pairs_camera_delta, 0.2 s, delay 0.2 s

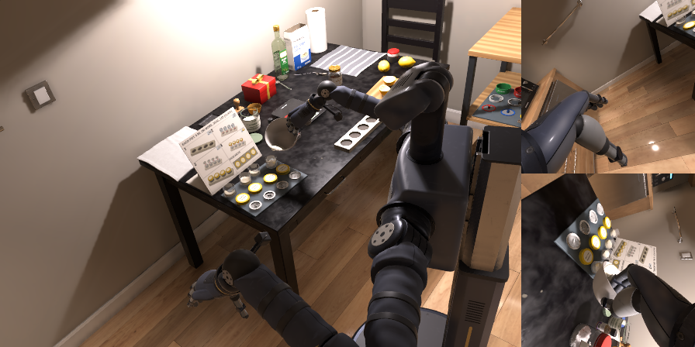R 146 -168 1797, -11 37 92, -81 51 -30, 0, tips 14 40 124, 19 56 125, 4 50 125, -13 49 122, -28 51 109. L -86 298 1026, 15 78 61, 84 23 -49, 96, tips 15 12 123, 21 -106 124, 4 -106 125, -13 -107 122, -28 -104 102. Base. Camera 1875, -15 -78 -61

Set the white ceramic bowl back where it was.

R: position x=+37 y=+16 z=-1 rotation rx=-9.4 ry=+4.4 rz=+12.9 grip=+1 thumb thumb_x=-3 thumb_y=+25 thumb_z=-12 index index_x=+1 index_y=-15 index_z=-6 middle middle_x=+1 middle_y=-5 middle_z=-3 ring ring_x=+0 ring_y=-1 ring_z=-1 little little_x=+1 little_y=-3 little_z=-1 | L: position x=-1 y=+0 z=+0 | base forward=+0 left=+0 turn_left=+0.0
